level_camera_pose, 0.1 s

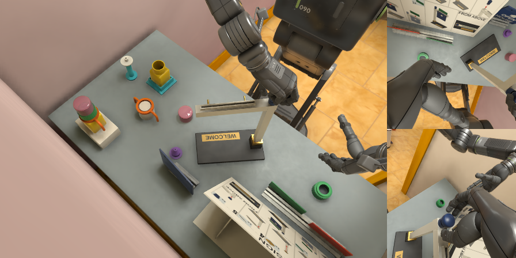R 210 655 405, 7 100 -3, 91 -8 -41, 36, tips 15 20 124, 24 71 125, 6 71 125, -10 41 58, -22 41 53. L 340 661 283, -24 45 86, 10 -87 48, 96, tips 15 12 123, 21 -106 124, 4 -106 125, -13 -107 122, -28 -104 102. Base. Camera 1826, 0 90 43, 100 0 0
R553664351507600497591492459036t500500500i500500500m500500500r500500500l500500500 L585665321476545586510413548096t500500500i500500500m500500500r500500500l500500500 B500500500

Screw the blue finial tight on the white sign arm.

R553664351507600498600493506036i500501500m501501500r500500504l501499505 L585665321476544586510413548096
